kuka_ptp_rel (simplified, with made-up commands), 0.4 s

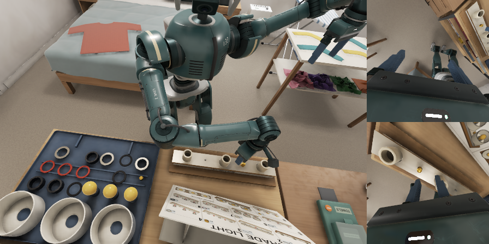R joints 80 15 -79 85 -101 98 56, 482 -25 116, 1 -2 -100, 20 -98 2, 36. L joints 149 63 -112 102 -57 115 -139, 350 332 401, 0 0 -100, 0 -100 0, 110. Torso joints 435. Base. Camera 609 -397 736, -50 31 -81, 45 89 7

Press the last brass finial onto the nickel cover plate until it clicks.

R: PTP_REL {A1 -1.64, A2 16.74, A3 2.06, A4 18.77, A5 2.41, A6 1.51, A7 1.87}
L: PTP_REL {A1 0.00, A2 0.10, A3 -0.01, A4 0.00, A5 -0.05, A6 0.02, A7 -0.08}
